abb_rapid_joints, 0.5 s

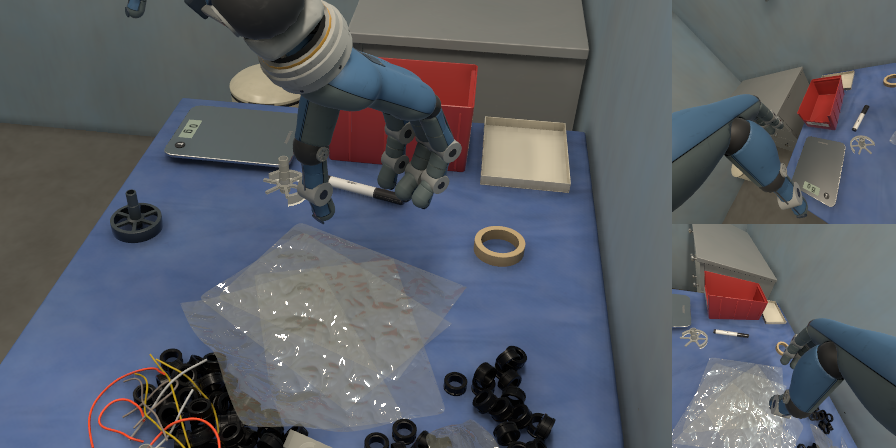R joints 131 -4 -47 103 -86 48 82, 671 -562 949, -3 1 -100, 100 0 -3, 77, tips 27 25 198, 37 125 199, 7 129 199, -22 131 194. L joints 132 3 53 94 93 53 -92, 706 -73 1026, 0 0 -100, -100 0 0, 154, tips 26 17 196, 37 -167 198, 7 -168 200, -22 -169 194. Torso joints 198. Camera 215 -1179 1490, 45 65 -61, 82 -57 -1
T_ROB_R: MoveAbsJ [131.4,-3.6,-47.1,102.7,-86.3,47.9,82.0], vmax, fine, tool0;
T_ROB_R: g_MoveTo 76.6;
T_ROB_R: Set_thumb [26.8,24.9,197.7];
T_ROB_R: Set_index [36.8,125.4,199.2];
T_ROB_R: Set_middle [7.2,129.3,199.1];
T_ROB_R: Set_ring [-21.8,130.7,193.7];
T_ROB_L: MoveAbsJ [131.8,3.3,53.2,93.7,92.6,53.3,-91.9], vmax, fine, tool0;
T_ROB_L: g_MoveTo 153.6;
T_ROB_L: Set_thumb [26.4,17.3,196.4];
T_ROB_L: Set_index [37.1,-167.1,198.5];
T_ROB_L: Set_middle [7.1,-167.7,199.6];
T_ROB_L: Set_ring [-22.1,-168.6,193.7];
Set_torso [198.4];

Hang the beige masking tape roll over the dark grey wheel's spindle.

T_ROB_R: MoveAbsJ [118.9,-0.5,-44.6,80.3,-87.7,44.0,95.7], vmax, fine, tool0;
T_ROB_R: g_MoveTo 83.8;
T_ROB_R: Set_thumb [26.7,20.0,197.9];
T_ROB_R: Set_index [36.8,129.8,199.4];
T_ROB_R: Set_middle [7.2,129.1,199.6];
T_ROB_R: Set_ring [-21.9,130.5,193.7];
T_ROB_L: MoveAbsJ [131.8,3.3,53.3,93.6,92.9,53.4,-92.1], vmax, fine, tool0;
